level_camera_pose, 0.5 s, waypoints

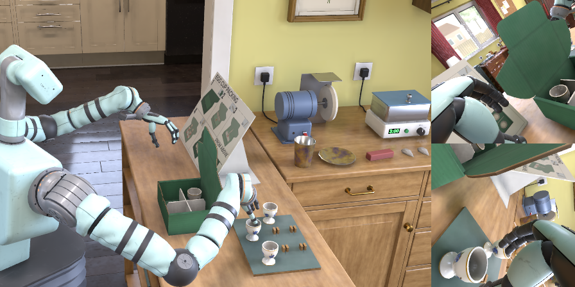R 164 1011 1515, 42 90 8, 1 -9 100, 54, tips 12 6 105, 18 73 105, 3 73 105. L -122 943 1821, 30 91 -29, -94 34 10, 45, tips 13 -10 104, 18 -68 105, 3 -68 105. Base. Camera 1106, 2 46 89, 100 -5 0
R541753629542590508501491600054t500500500i500500500m500500500 L470736705530591471406534510045t500500500i500500500m500500500 B500500500

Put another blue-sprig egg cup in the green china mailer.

R541761629543590507502492600058t500498500i500502500m500502500 Li500499500
